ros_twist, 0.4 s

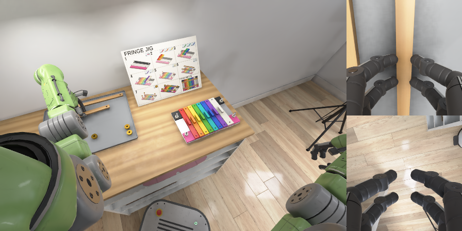R 423 -483 118, 0 0 -100, 91 42 -1, 18, tips 18 -17 147, 18 17 146, -18 17 146, -18 -17 146. L 452 617 29, 0 0 -100, -79 -62 0, 16, tips 18 16 147, 18 -17 146, -18 -16 146, -18 16 146. Base. Camera 105 19 665, 58 14 -81, 24 -97 0

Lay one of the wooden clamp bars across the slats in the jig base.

right_twist: {linear: {x: 0.000, y: 0.000, z: 0.000}, angular: {x: 0.00, y: 0.00, z: 0.00}}
right_gripper: {position: 0.018}
right_thumb: {thumb_x: 0.000, thumb_y: 0.000, thumb_z: 0.000}
right_index: {index_x: 0.000, index_y: 0.000, index_z: 0.000}
right_middle: {middle_x: 0.000, middle_y: 0.000, middle_z: 0.000}
right_ring: {ring_x: 0.000, ring_y: 0.000, ring_z: 0.000}
left_twist: {linear: {x: 0.044, y: -0.151, z: 0.124}, angular: {x: 0.00, y: 0.00, z: 0.00}}
left_gripper: {position: 0.002}
left_thumb: {thumb_x: 0.000, thumb_y: -0.001, thumb_z: -0.003}
left_index: {index_x: 0.000, index_y: 0.000, index_z: 0.000}
left_middle: {middle_x: 0.000, middle_y: 0.000, middle_z: 0.000}
left_ring: {ring_x: 0.000, ring_y: 0.000, ring_z: 0.000}
cmd_vel: {linear: {x: 0.000, y: 0.000}, angular: {z: 0.000}}
